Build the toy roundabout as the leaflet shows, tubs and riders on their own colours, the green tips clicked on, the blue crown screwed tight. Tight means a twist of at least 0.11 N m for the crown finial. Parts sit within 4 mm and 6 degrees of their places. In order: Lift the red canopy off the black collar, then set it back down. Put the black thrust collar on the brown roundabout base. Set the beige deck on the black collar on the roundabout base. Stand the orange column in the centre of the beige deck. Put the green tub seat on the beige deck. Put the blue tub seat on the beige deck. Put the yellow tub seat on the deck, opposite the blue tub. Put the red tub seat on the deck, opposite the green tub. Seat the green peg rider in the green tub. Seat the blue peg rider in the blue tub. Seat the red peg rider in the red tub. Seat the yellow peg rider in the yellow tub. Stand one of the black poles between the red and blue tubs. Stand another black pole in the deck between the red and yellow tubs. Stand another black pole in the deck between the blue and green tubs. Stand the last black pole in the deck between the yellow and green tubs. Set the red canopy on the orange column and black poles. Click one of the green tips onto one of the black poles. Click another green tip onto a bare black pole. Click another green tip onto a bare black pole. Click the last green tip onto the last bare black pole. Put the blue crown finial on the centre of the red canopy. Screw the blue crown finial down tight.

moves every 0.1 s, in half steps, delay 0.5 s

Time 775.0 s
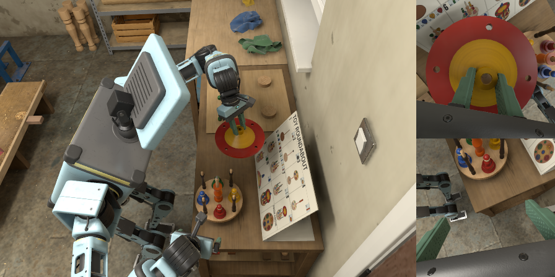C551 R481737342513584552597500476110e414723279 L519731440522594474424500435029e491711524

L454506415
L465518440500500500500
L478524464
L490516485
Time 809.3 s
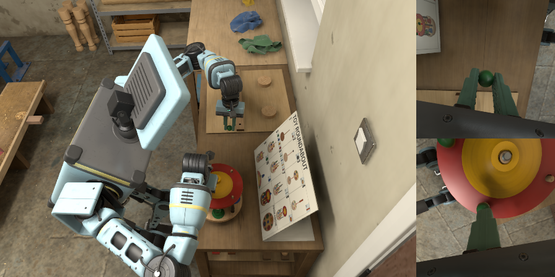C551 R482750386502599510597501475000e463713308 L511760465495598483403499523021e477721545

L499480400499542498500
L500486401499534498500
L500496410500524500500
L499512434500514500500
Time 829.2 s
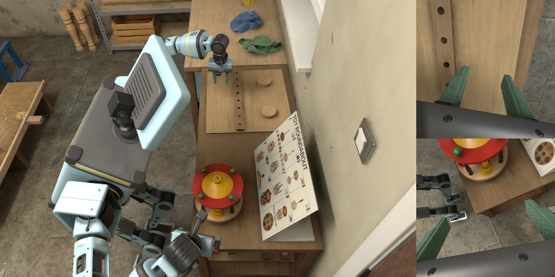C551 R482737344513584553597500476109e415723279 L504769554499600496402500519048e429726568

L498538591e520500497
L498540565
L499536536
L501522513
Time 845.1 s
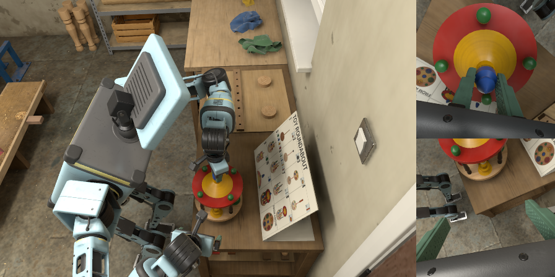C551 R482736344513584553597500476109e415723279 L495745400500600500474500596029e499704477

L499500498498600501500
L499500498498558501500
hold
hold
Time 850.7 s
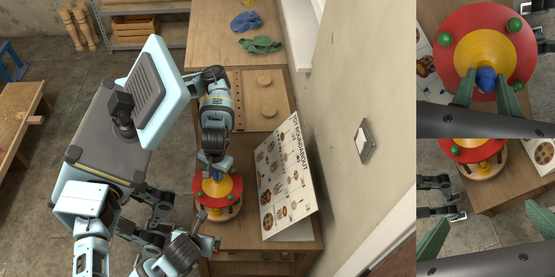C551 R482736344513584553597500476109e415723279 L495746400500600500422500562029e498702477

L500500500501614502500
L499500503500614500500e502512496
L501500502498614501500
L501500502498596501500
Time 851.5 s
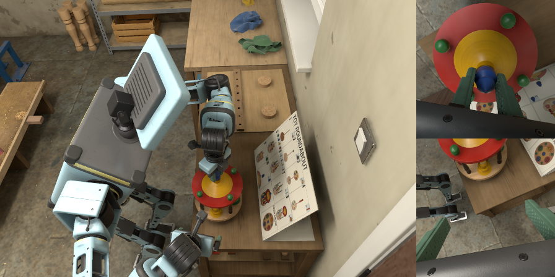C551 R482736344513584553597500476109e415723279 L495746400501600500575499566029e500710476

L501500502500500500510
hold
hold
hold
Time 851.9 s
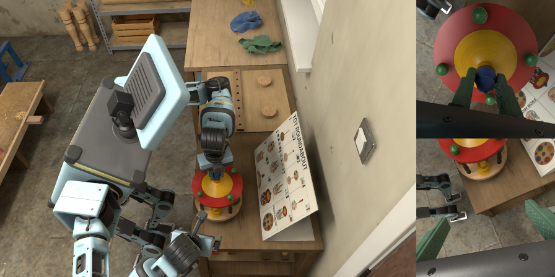C551 R482737344513584553597500476109e415723279 L495746400501600500596499527029e500712475

L500500500500480500500e496476505
L498500501501436502500e493460511
L498498501501400502500
L498498501500388500500e495476503
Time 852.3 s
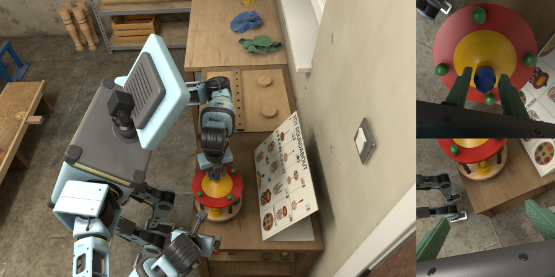C551 R482736344513584553597500476109e415723279 L495746401501600500596499526039e500712475

L500502500500386500500
L500500500500386500500e493474504
L500500500502386499500
L500498500502386499500
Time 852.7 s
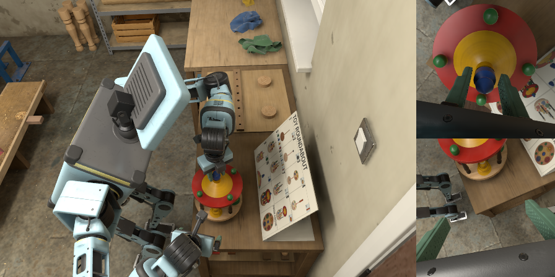C551 R482736344513584553597500476109e415724279 L495746401500600500583500556039e500708476

L500500500500386500500e493478504
L500500500500386500500
L498500501502386499500
L497500499500392500500
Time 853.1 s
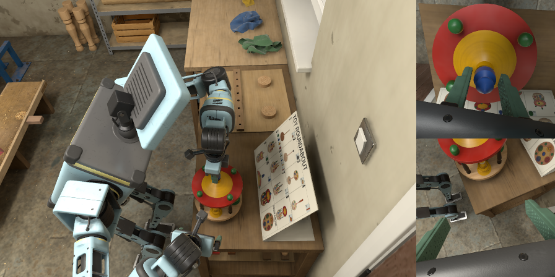C551 R482737344513584553597500476109e415723279 L495746401500600500511500599039e499703478

L500500500500394500500
L503500501501390502500
L500500500501388502500e489474502
L499500498502386499500
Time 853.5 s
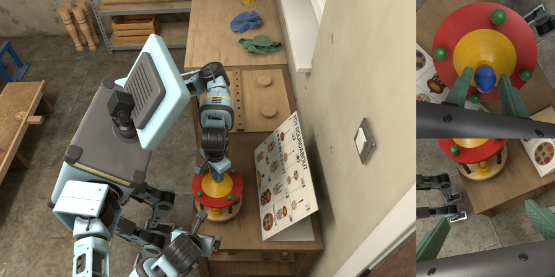C551 R482736344513584553597500476109e415723279 L495746401500600500431500572039e497698478

L499498498502386499500
L500500500500386500500e486470500
L500500500500386500500
L498500501500386500500e483468499
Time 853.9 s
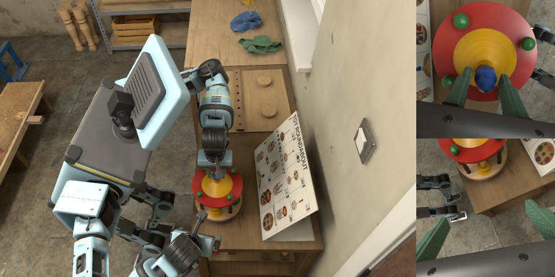C551 R482736344513584553597500476109e415723279 L495746401499600500400499498039e496695478

L500500500501386502500
L500500500501386502500e480468494
L500500500502386499500
L500500500502386499500e474464493
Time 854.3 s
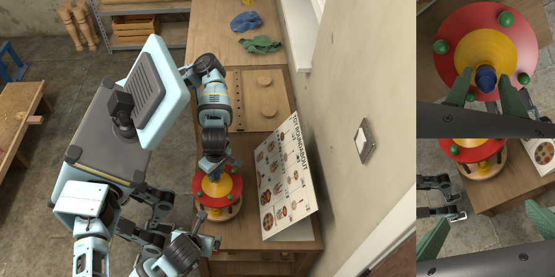C551 R482736344513584553597500476109e415723279 L495746401500600500438500422039e493688478

L500500500500398500461
L500500500500440500500
L500500500500480500500
hold
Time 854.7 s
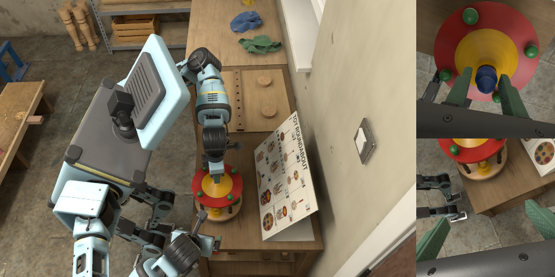C551 R482737344513584553597500476109e415723279 L495746401500600500519500402039e489681478

L498500501500512500500
L498500501500554500500e541556512
L499500503500596500500e560590517
L502500503498612501500
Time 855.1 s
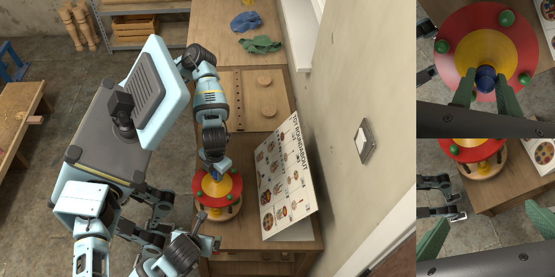C551 R482737343513584553597500476109e415723279 L495746401500600499571500430029e485675476

L501500502498616501500
L500500500500616500500
L501500502500614500500e511526503
L501500502498614501500
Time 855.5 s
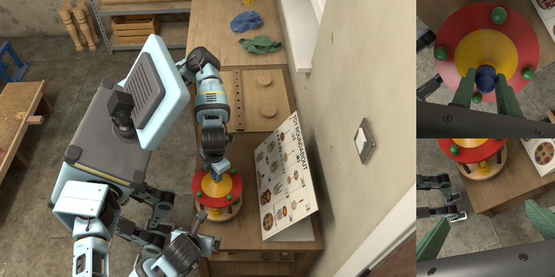C551 R481736343513584553597500476109e415723279 L495746401500600500558500419029e488680477

L501500502498614501500e509522499
L500500500498610501500e504510502
R501498502500500500460 L500500500498606501500
R504490510502500499460 L500500500498608501500e507520500
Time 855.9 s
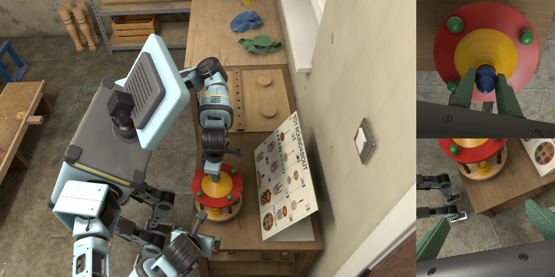C551 R482737344513584553597500476109e415723279 L495746401500600501466500406029e495693478

R507482522502500499460 L501500502498612501500
R511490545506498499460 L501500502498614501500e507522500
R518506567512494497470 L500500500498614501500
R525522581517494497500e540512511 L500500500500614500500
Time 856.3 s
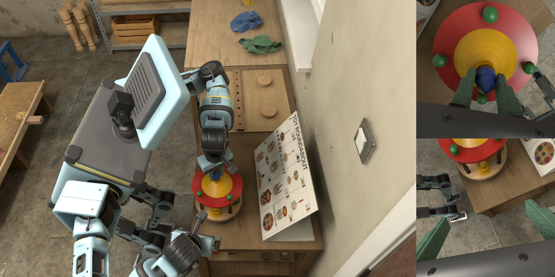C551 R482736344513584553597500476109e415723279 L495746401500600501407500464029e496697478

R526532587520494497500e541516512 L501500502500614500500
R525538588521494496500e543522516 L499500503500614500500
R524542587520494494500e541526517 L499500503500614500500
R521546579518494496500 L499500503500616500500
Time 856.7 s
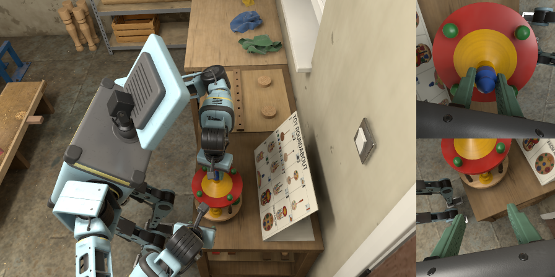C551 R484734351513582556597500477054e419723280 L495746401500600500411500546029e498701478

R519548568517494497500 L501500502500614500500e502512496
R514546548513496499500 L502500499500614500500
R509538525 L502500499500614500500
R504522510 L500500500498614501500e503514501
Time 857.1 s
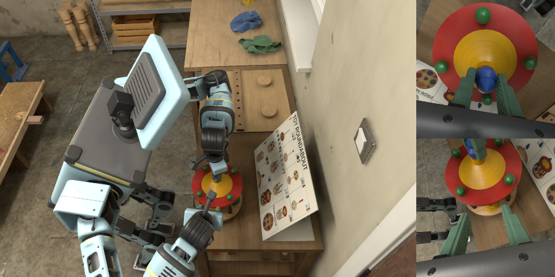C551 R489742370512573568598500482045e429727283 L495746401501600500478500598029e499706477

L500500500498610501500
R500502500 L502500499500572500500
L502500499500526500500
hold
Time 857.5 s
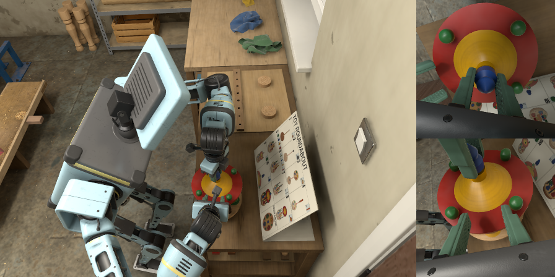C551 R493751382510565575599500486045e437734286 L495746401501600500552500586029e500710476

hold
L503500501500498500510
hold
hold
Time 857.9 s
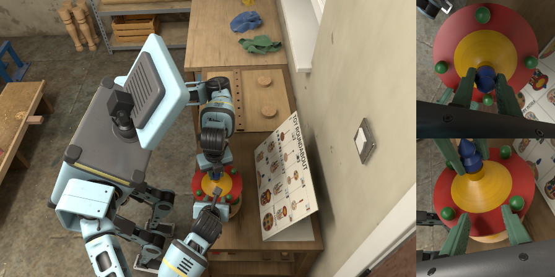C551 R493754383511565575599500486045e437735287 L495746401501600500596499527029e500713475

hold
L497498499500478500500e496476505
L497500502500434500500e494462513
L497500502500398500500
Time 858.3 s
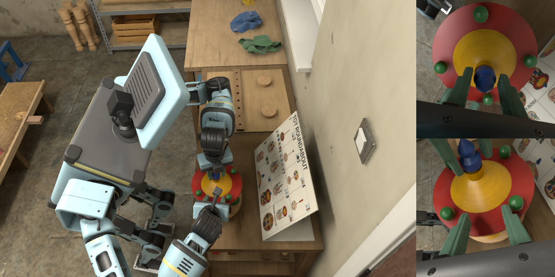C551 R493754383511565575599500486045e437735287 L495746401501600500596499527037e501713475

L498500501500386500500e495478508
L500500500500386500500
L500500500500386500500e494476501
L500500500500386500500
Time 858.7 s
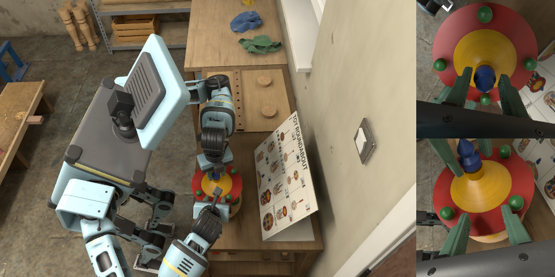C551 R494754383511565575599500486045e437735287 L495746401501600500592499540039e500711476

L500500500500386500500
L500500500500386500500e493476500
L500500500503386501500
L500500500501388502500
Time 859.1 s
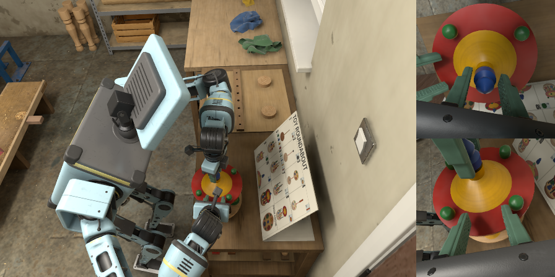C551 R494754383511565575599500486045e437735287 L495746401501600500530500595039e499705478

L500500500500392500500e493480504
L500498500502394499500
L500500500502390499500
L499500498500388500500
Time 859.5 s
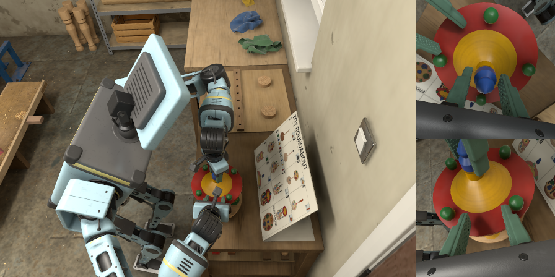C551 R494754383511565575599500486045e437735287 L495746401501600500446500584039e498700478

L500500500500386500500
L500500500500386500500e488474500
L498500501501386502500
L500500500501386502500e485468498
